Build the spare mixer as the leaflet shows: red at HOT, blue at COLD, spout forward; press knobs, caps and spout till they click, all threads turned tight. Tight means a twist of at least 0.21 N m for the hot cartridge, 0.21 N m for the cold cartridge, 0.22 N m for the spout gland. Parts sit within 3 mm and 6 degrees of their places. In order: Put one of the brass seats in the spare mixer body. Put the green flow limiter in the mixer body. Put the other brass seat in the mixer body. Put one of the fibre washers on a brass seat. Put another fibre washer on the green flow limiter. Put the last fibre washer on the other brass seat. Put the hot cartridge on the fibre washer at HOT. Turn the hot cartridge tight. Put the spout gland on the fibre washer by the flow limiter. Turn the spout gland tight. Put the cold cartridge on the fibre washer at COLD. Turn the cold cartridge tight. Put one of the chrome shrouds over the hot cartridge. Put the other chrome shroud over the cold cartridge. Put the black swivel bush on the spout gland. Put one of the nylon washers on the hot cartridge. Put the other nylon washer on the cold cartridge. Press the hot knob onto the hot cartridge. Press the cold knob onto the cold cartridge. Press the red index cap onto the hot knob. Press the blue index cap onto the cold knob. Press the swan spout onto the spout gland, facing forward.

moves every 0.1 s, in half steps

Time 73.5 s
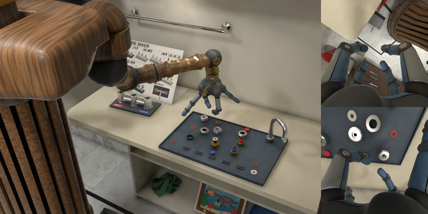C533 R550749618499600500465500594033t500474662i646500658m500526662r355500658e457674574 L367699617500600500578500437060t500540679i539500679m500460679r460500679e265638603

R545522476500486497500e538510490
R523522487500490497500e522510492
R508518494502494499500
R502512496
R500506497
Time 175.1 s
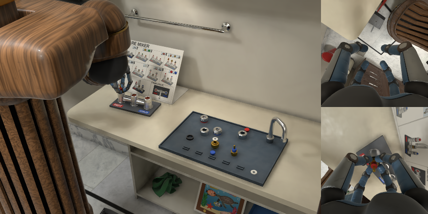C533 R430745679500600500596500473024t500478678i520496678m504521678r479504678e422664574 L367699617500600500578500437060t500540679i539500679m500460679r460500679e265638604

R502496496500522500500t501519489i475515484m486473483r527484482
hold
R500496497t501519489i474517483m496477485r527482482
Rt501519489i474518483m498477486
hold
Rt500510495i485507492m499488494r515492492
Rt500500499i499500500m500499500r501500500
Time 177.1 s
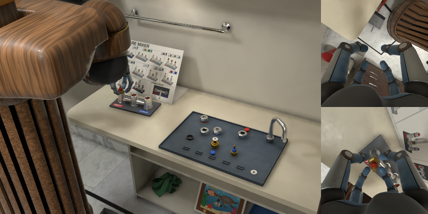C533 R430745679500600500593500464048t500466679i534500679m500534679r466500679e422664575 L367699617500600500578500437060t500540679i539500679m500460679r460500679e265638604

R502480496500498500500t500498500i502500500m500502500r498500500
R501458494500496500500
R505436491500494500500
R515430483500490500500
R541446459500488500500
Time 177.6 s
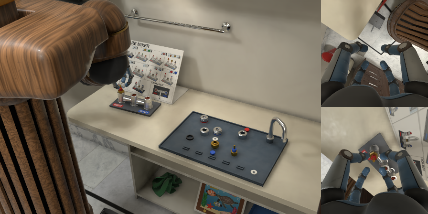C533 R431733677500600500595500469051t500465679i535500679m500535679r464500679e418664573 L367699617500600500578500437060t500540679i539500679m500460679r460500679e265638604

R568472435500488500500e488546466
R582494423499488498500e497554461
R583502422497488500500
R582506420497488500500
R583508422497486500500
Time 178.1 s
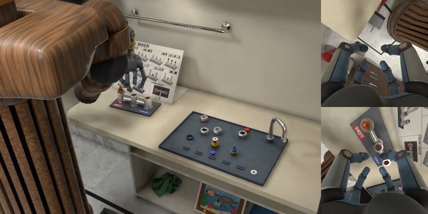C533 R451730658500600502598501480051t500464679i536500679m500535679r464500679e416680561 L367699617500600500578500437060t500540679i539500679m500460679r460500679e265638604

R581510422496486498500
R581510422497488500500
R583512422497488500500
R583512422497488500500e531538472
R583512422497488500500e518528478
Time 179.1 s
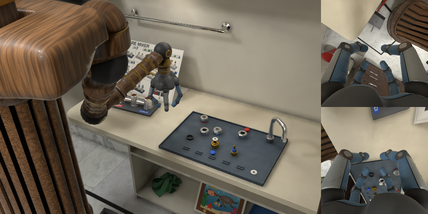C533 R495736617499600501600501505051t500464679i536500679m500535679r464500679e422694549 L367699617500600500578500437060t500540679i539500679m500460679r460500679e265638603

R581514422497488500500e491474528
R581514422496488498500e498468535
R582514423497488497500e504464540
R582514423499486498500e511460545
R581516422499486498500e527474537
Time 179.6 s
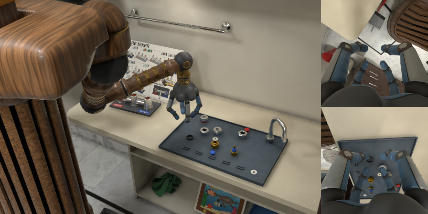C533 R517740597499600501598500518051t500464679i536500679m500536679r464500679e422686558 L367699617500600500578500437060t500540679i539500679m500460679r460500679e265638603

R579516423499488498500e547502516
R581516422499488498500e558524499
R581514422499488498500e559512509
R574514430499490498500e554496518
R563514438499490498500e552502510
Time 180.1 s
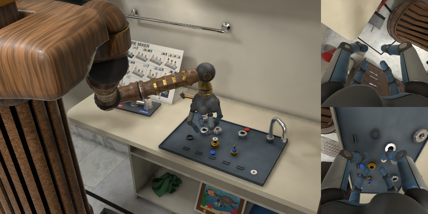C533 R538744577499600501596500529051t500464679i536500679m500535679r464500679e436687562 L367699617500600500578500437060t500540679i539500679m500460679r460500679e265638603

R549512452499492498500e542512497
R537512463499494498500e531514493
R522510477
R511510488500498500500
R503506497
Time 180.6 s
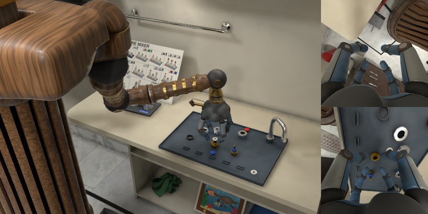C533 R547748569500600500594500534051t500464679i536500679m500535679r464500679e444690561 L367699617500600500578500437060t500540679i539500679m500460679r460500679e265638603

R500504497
hold
hold
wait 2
R500500500
hold
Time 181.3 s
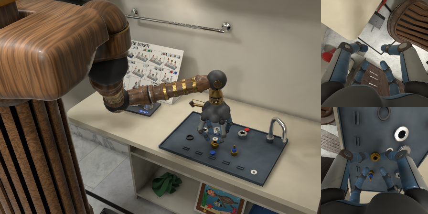C533 R546748569500600500594500534051t500464679i536500679m500535679r464500679e444690560 L367699617500600500578500437060t500540679i539500679m500460679r460500679e265638603

R500500500
hold
hold
hold
R502510499
R502522499
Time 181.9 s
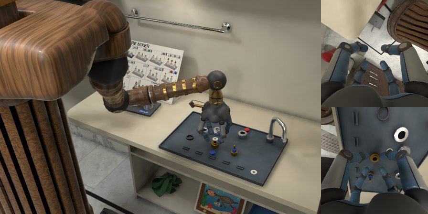C533 R546750569500600500594500534051t500464679i536500679m500535679r464500679e444690560 L367699617500600500578500437060t500540679i539500679m500460679r460500679e265638603

R502528499
R502530499
R502530499502500499500
R502526499
R500518497
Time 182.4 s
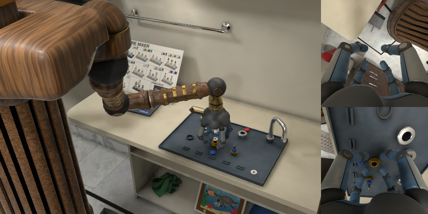C533 R547758569500600500594500534051t500464679i536500679m500535679r464500679e444693558 L367699617500600500578500437060t500540679i539500679m500460679r460500679e265638603

R500512497
R502506499
R502502499
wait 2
Rt500505500i496500500m500495500r505500500
hold
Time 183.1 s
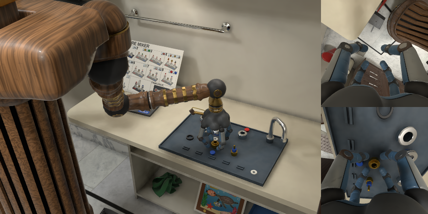C533 R547759570500600500594500534050t500466679i535500679m500535679r465500679e443693557 L367699617500600500578500437060t500540679i539500679m500460679r460500679e265638603

R500500497t500505500i496500500m500495500r505500500
Rt500505500i495500500m500495500r506500500
Rt500505500m500495500r505500500
Rt500505500i495500500m500495500r506500500
Rt500505500i495500500m500495500r506500500
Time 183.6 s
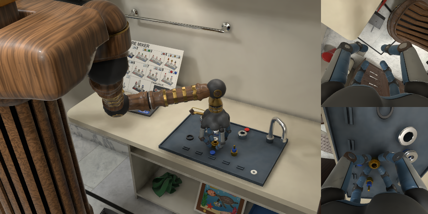C533 R547759570500600500594500534033t500474679i528500679m500527679r473500679e443693557 L367699617500600500578500437060t500540679i539500679m500460679r460500679e265638603

Rt500499500i495500500m500495500r501500500
Ri495500500m500499500
Rt500505498i496500498m500494497r507500497
Rt500511496i488500494m500486493r516500493
Rt500513494i485500491m500483491r520500490
Rm500483491r518500491
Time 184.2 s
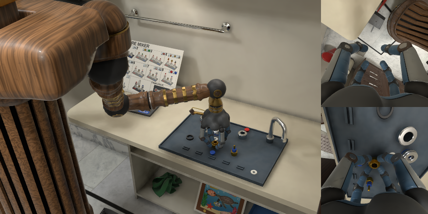C533 R547759569500600500594500534030t500476679i524500679m500525679r475501679e443693557 L367699617500600500578500437060t500540679i539500679m500460679r460500679e265638603

hold
hold
R500492497500498500500t500511495r518499491
R500486497500494500500
R502478499500492500500
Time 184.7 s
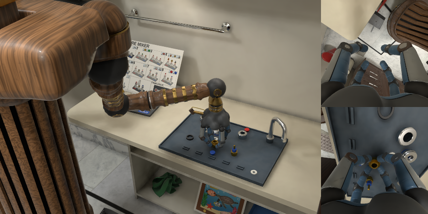C533 R547758569500600500593500536029t500476679i524500678m500524679r475500679e443693557 L367699617500600500578500437060t500540679i539500679m500460679r460500679e265638603

R500474500500492500500
R491470508500488500500t500512494i485501492m500483491r519500490
R478470520500482500500t500514493i483501491m500481490r521500489e485492504
R461476537500476500500t500515492i481501490m500478489r523500488e473492501
R445482553501470502500t500516492i480501489m500477488r524499487e462496495
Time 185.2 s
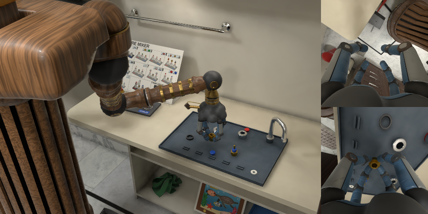C533 R542751575501600500587499549029t500476679i524500678m500524679r476501679e440692557 L367699617500600500578500437060t500540679i539500679m500460679r460500679e265638603

R437484562500468500500e457500491
R433486567500466500500m499477487e458498490
R430486570500464503500e461498490
R429488571500464503500e465496492
R430488570500464500500e467494494
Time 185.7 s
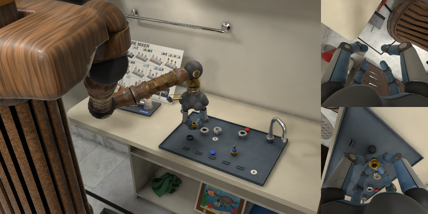C533 R523747593500600500566500575029t500476679i524500678m500524679r476501679e428692554 L367699617500600500578500437060t500540679i539500679m500460679r460500679e265638603

R430488570501464502500e468492495
R430488570501464502500e473492499
R430488570501464502500e476492499
R427488569501464502500e478488502
R430488570501466502500e480486504
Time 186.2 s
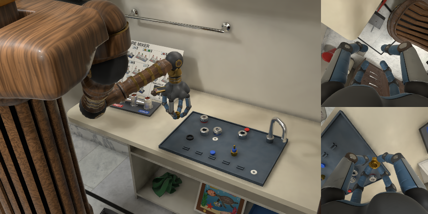C533 R503744613500600500537500593029t500476679i524500678m500524679r476501679e420690553 L367699617500600500578500437060t500540679i539500679m500460679r460500679e265638603

R430488570501466502500e482486507
R430488570501464502500e485484510
R430490570503464500500e486482511
R429490568503464500500e489480514
R429488568500464500500e491478518
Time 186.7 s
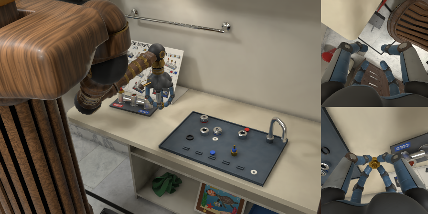C533 R484742633500600500504500600029t500476679i524500678m500524679r476501679e416686555 L367699617500600500578500437060t500540679i539500679m500460679r460500679e265638603

R430488570500464500500e495476522
R430488570501466502500e498474523
R430488570504466502500e497470525
R430488570503464500500t501516491i481502490m499478488r524500487e500468528
R429488568503464500500e504466530
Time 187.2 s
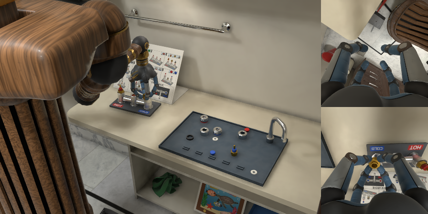C533 R464739653501600499470501595029t500476679i524500678m500524679r476501679e415679561 L367699617500600500578500437060t500540679i539500679m500460679r460500679e265638604

R435492563501468502500e507464531
R444492555501472502500e511466530
R454496542503476500500e507472525
R468498531504484502500
R481502515503490503500
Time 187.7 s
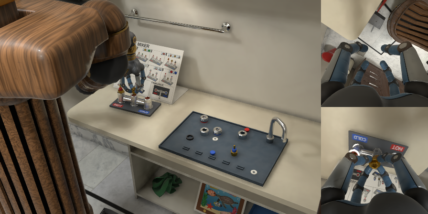C533 R449739667501600499447501585029t500477678i524501678m500525679r476501679e416671568 L367699617500600500578500437060t500540679i539500679m500460679r460500679e265638604

R494504505501494502500
R500506500
R502502499503498500500
hold
hold
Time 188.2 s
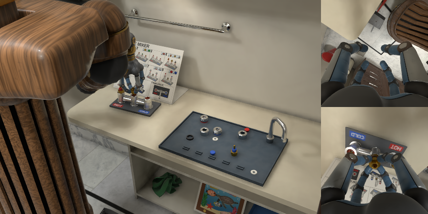C533 R449740669500600500444500583029t500477678i524501678m500525679r476501679e417671568 L367699617500600500578500437060t500540679i539500679m500460679r460500679e265638604

hold
hold
hold
R501496494
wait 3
R502502499
